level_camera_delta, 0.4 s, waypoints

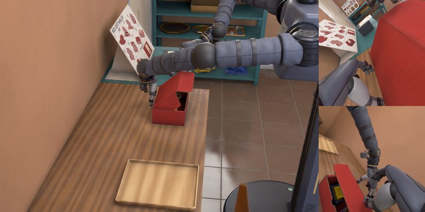R 105 764 1609, -42 88 -20, -74 -46 -49, 38, tips 15 20 124, 24 72 125, 6 73 125, -10 41 66, -21 39 59. L -31 899 1579, 0 100 0, -6 0 -100, 71, tips 15 -4 125, 24 -89 125, 6 -90 125, -10 -40 66, -21 -39 59. Base. Camera 1763, 0 51 86, 100 0 0

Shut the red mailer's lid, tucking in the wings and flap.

R502501474497537500498t500501500i500500501m500499501r500500500l500500501 L506501499500498500500t500500500i500499500m500500500r500500499l501499500
